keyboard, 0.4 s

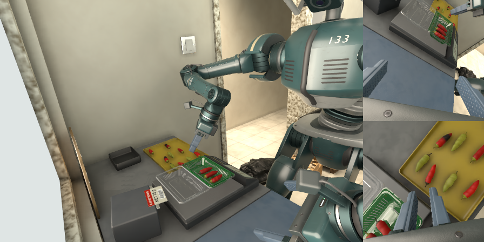R 1 343 691, -50 86 6, 14 1 99, 20. L 149 307 320, -41 52 75, 72 -32 61, 110. Base. Camera 438, -4 32 95, 99 12 0

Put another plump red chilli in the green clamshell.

R> a19 f13 w63 k1 e23 l1
